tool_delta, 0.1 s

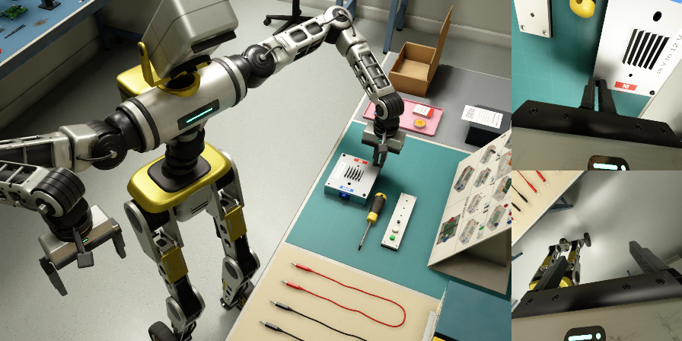R -318 806 553, 0 100 0, -76 0 -65, 110. L 339 1099 1117, 0 100 1, -89 0 46, 8. Base. Camera 2005, -2 71 70, 100 2 0

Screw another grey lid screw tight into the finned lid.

R500500500 L502499500500501560492 B500500500
